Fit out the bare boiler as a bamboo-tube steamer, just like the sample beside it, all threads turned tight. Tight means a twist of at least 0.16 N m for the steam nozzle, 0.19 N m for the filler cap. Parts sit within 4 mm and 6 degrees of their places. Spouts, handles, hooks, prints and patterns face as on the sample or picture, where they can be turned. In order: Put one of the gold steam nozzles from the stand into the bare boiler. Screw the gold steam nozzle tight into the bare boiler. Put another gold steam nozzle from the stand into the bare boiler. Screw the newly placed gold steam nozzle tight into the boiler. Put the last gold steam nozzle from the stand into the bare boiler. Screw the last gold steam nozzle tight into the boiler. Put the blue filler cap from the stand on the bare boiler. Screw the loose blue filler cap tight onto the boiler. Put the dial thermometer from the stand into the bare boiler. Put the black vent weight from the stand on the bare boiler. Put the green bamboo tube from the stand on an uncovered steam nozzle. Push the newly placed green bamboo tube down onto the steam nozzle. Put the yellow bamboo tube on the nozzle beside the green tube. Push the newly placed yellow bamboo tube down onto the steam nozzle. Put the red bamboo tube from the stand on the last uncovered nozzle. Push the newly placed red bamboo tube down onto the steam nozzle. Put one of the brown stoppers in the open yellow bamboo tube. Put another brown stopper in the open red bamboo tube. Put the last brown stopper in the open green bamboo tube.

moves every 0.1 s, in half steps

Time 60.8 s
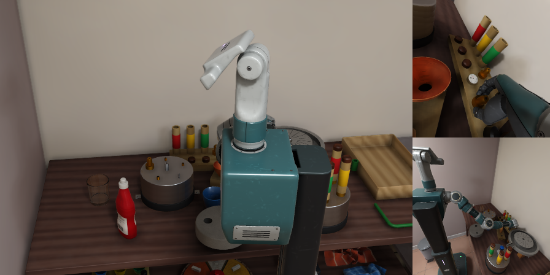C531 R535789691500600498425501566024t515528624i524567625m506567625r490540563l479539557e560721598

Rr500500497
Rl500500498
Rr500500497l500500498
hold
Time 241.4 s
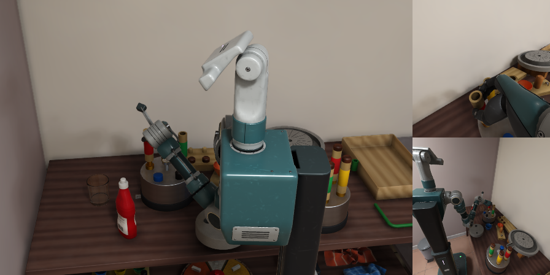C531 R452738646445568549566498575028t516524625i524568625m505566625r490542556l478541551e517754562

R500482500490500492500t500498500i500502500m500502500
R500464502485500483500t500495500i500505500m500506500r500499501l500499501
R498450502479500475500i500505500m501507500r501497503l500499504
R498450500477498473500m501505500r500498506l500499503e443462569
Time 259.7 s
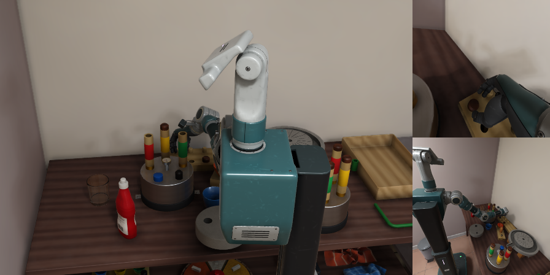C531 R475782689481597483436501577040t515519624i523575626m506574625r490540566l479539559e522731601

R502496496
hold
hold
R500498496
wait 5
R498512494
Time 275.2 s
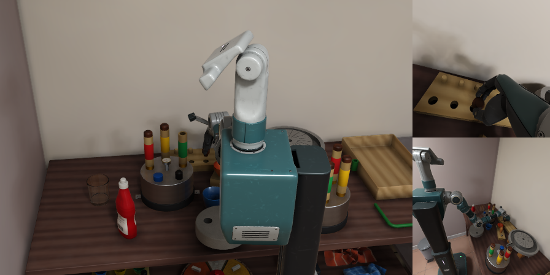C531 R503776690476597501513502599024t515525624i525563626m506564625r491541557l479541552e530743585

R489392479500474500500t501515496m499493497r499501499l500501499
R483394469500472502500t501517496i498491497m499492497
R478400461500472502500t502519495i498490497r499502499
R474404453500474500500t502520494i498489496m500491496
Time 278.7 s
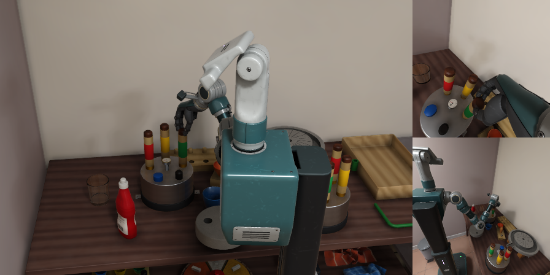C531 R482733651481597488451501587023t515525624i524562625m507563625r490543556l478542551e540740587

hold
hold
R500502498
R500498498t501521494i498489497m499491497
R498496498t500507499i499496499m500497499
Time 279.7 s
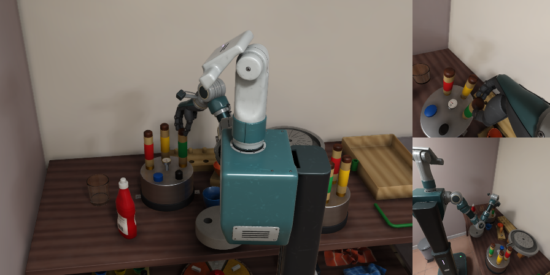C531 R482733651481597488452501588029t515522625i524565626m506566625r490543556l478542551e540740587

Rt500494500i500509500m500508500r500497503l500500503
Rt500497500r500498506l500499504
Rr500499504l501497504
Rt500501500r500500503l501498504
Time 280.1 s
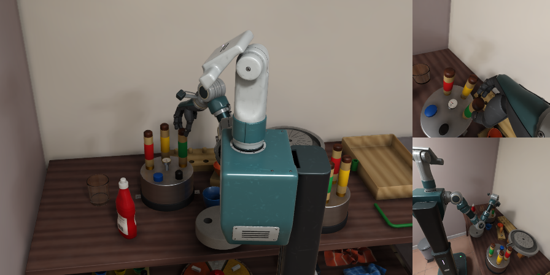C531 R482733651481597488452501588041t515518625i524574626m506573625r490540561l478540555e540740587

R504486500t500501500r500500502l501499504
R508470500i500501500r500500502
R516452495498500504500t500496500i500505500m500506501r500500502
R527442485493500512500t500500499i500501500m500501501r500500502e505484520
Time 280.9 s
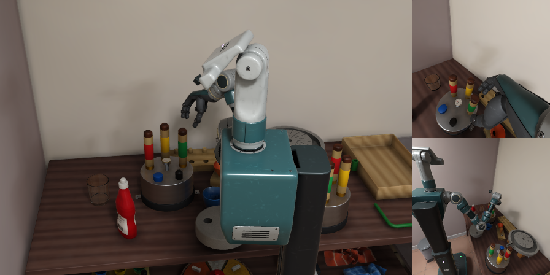C531 R490719644464591480452501588061t515509625i524585626m506585626r490540566l479539559e547738588

R544480448482498533500e562506457
R544480450482500533500i500501500e562504451
R542478450482500533500e556502449
R542480450483500531500e532510449
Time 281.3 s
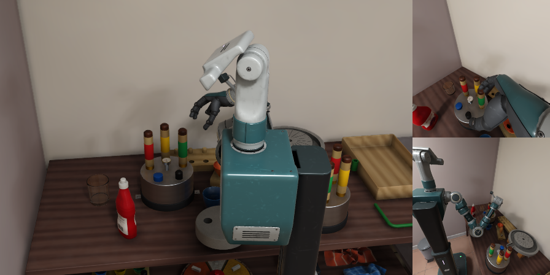C531 R499714634444577470452500588070t515504624i524589625m507589626r490540566l479539559e560739577

R536484458485498527500e510516458
R526488467487498521500
R513492481491500514500
R504496490
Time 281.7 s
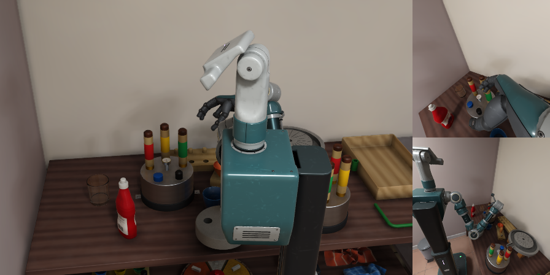C531 R504711627433565463452500588070t515504624i524589625m507589626r490540566l479539559e561742570

hold
hold
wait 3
R496502498
hold
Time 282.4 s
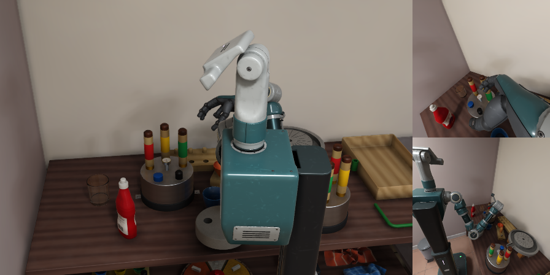C531 R504711627433564463452500588070t515504624i524589625m507589626r490540566l479539559e561742570

hold
hold
hold
hold
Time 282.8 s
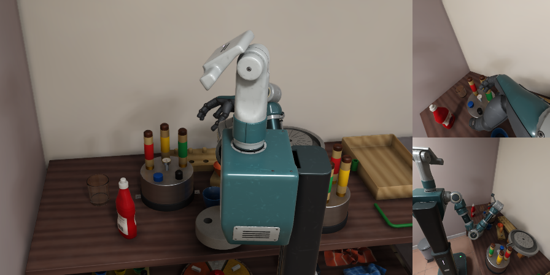C531 R504711627433564463452500588070t515504624i524589625m507589626r490540566l479539559e560742570

hold
hold
hold
hold
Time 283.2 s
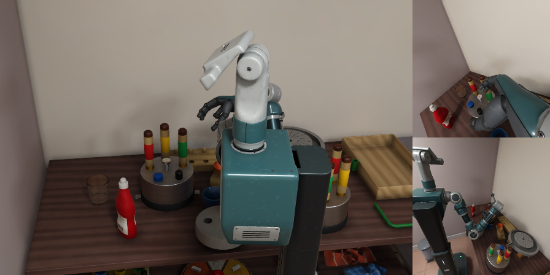C531 R504711627433564463452500588070t515504624i524589625m507589626r490540566l479539559e560742570

done
